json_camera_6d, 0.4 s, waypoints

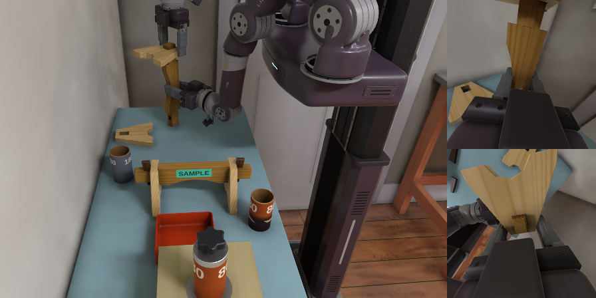R -154 -305 1114, -5 82 56, -78 -39 50, 67. L -160 -199 1179, -78 -38 50, 63 -43 65, 38. Base. Camera 644, 4 -83 -56
{"right": {"position": [-0.154, -0.305, 1.114], "rotation": [-0.629, 0.412, -0.659, -0.775, -0.390, 0.497], "gripper": 0.067}, "left": {"position": [-0.160, -0.199, 1.179], "rotation": [0.029, -0.822, -0.569, 0.627, -0.428, 0.651], "gripper": 0.038}, "base": [0.000, 0.000, 0.000]}

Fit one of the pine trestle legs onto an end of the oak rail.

{"right": {"position": [-0.155, -0.283, 1.130], "rotation": [-0.628, 0.413, -0.660, -0.777, -0.388, 0.496], "gripper": 0.057}, "left": {"position": [-0.160, -0.202, 1.178], "rotation": [0.040, -0.820, -0.570, 0.626, -0.424, 0.655], "gripper": 0.028}, "base": [0.000, 0.000, 0.000]}
